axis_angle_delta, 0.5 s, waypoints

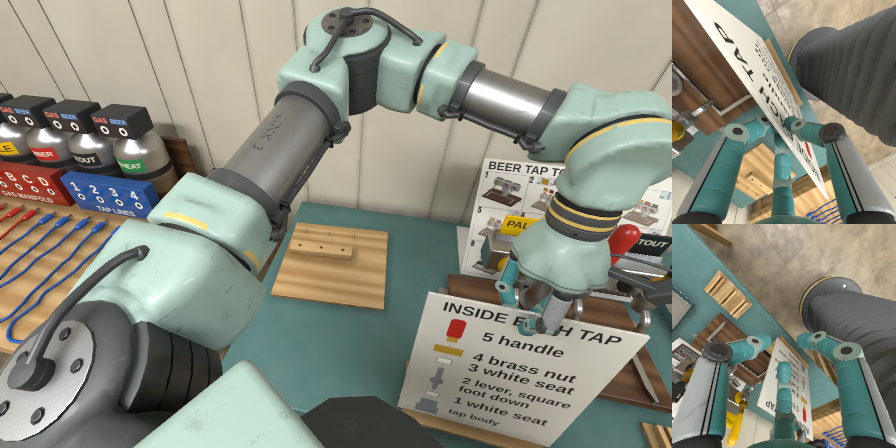R 396 -260 370, 0 0 -100, -79 62 0, 35, tips 0 -25 147, 22 13 147, -22 13 146. L 422 44 292, -14 -9 -99, -84 -52 16, 0, tips 0 8 146, 6 -5 144, -4 -5 145. Base. Head 45 42. Camera 86 58 670, 52 53 -67, 71 -71 0

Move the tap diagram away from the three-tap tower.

right position: -0.1 -0.1 0.0; rotation: -0.41 -0.91 0.06 0.1; thumb: 0.0 0.0 0.0; index: 0.0 0.0 0.0; middle: 0.0 0.0 0.0
left position: -1.5 -1.0 4.3; rotation: 0.56 -0.83 -0.01 3.4; gripper: 3.6; thumb: 0.0 -2.9 -2.1; index: -3.0 1.9 -2.9; middle: 3.1 2.1 -3.3
base: 0.0 0.0 0.0
